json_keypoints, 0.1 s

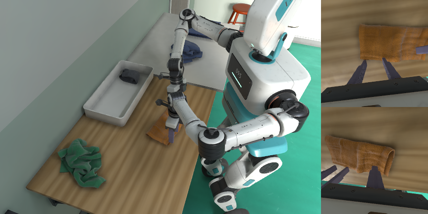R 327 -162 828, -11 29 -95, -66 -74 -15, 0. L 393 -9 817, -3 -5 -100, -52 -85 6, 60. Base. Camera 623 746 1788, -15 -70 -70, -98 18 3
{"right": {"points": [340.4, -196.5, 942.4, 334.0, -154.3, 829.8, 320.9, -169.1, 826.8]}, "left": {"points": [397.0, -2.5, 936.9, 372.6, -42.6, 819.5, 413.9, 25.3, 814.7]}, "base": [0.0, 0.0, 0.000]}

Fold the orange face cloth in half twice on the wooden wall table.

{"right": {"points": [340.4, -196.5, 923.6, 334.0, -154.3, 811.0, 320.6, -169.4, 808.0]}, "left": {"points": [396.8, -2.4, 921.3, 372.4, -42.4, 803.9, 413.6, 25.5, 799.1]}}
